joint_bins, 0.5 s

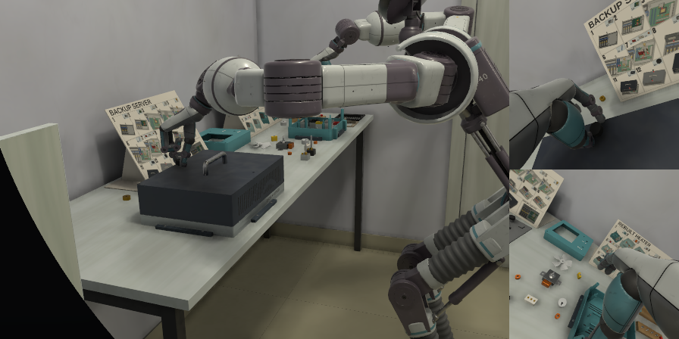R joints 61 105 -23 127 82 -56 38, 581 -464 1014, 0 0 -100, 100 0 0, 119, tips 21 -28 143, 30 144 145, 6 145 145. L joints 134 66 -104 114 55 -69 71, 763 354 918, 3 2 -100, -96 -27 -4, 1, tips 3 -43 153, 41 -74 155, 9 -55 87. Torso joints 338. Base. Camera -32 1628 1325, 38 -88 -29, -92 -39 -4

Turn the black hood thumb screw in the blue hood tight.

128 128 128 128 128 128 128 255 128 128 128 128 128 128 128 128 128 128 128 128 128 128 128 128 31 143 134 127 113 123 127 128 128 128 128 128 128 128
